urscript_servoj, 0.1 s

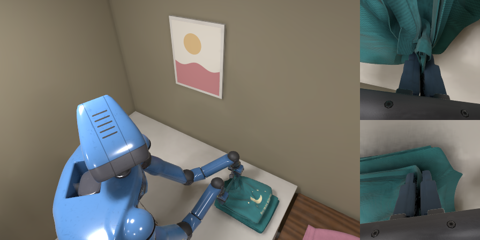R joints -41 31 80 -2 -101 -6, 515 151 870, 15 9 -98, -72 69 -5, 10. L joints 9 36 72 -3 -95 36, 673 326 873, 20 9 -98, -71 69 -9, 9. Torso joints 639. Base. Camera 251 -696 2286, 5 77 -64, 99 -13 -8
servoj([-0.7123, 0.5455, 1.3887, -0.0323, -1.7606, -0.1032]) # right
rq_move(229) # right
servoj([0.1651, 0.6207, 1.2626, -0.0522, -1.6660, 0.6335]) # left
rq_move(230) # left
set_torso([0.639])
set_base([0.000, 0.000, 0.0000])

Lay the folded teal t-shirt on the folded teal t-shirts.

servoj([-0.7067, 0.5226, 1.4364, -0.0127, -1.7974, -0.1029]) # right
rq_move(239) # right
servoj([0.1435, 0.6107, 1.2837, -0.0874, -1.7073, 0.6418]) # left
rq_move(241) # left
set_base([0.000, 0.000, -0.0002])
